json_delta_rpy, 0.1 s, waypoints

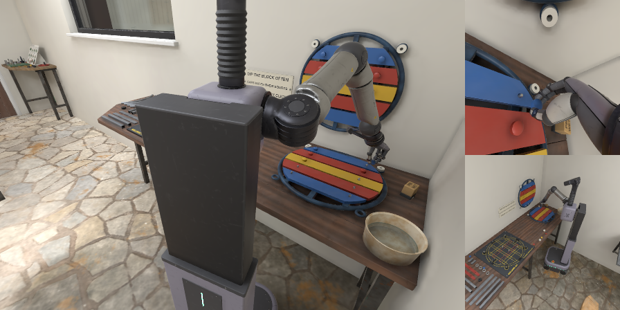R 515 -436 84, 0 0 -100, 68 -74 0, 15, tips 13 25 104, 19 53 105, 6 53 104, -8 36 47. Base. Camera -454 -229 594, 78 35 -51, 41 -91 0

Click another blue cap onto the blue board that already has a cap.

{"arm": {"position": {"x": 27.8, "y": 11.1, "z": -1.9}, "rotation": {"roll": 0.0, "pitch": -0.2, "yaw": 1.6}, "grip": 0.00, "thumb": {"thumb_x": 0.7, "thumb_y": 10.8, "thumb_z": -3.4}, "index": {"index_x": -0.8, "index_y": -4.9, "index_z": -2.0}, "middle": {"middle_x": -0.4, "middle_y": -4.9, "middle_z": -1.9}, "ring": {"ring_x": 0.0, "ring_y": -1.3, "ring_z": 1.2}}, "base": {"forward": 0.1, "left": 0.3, "turn_left": 0.0}}
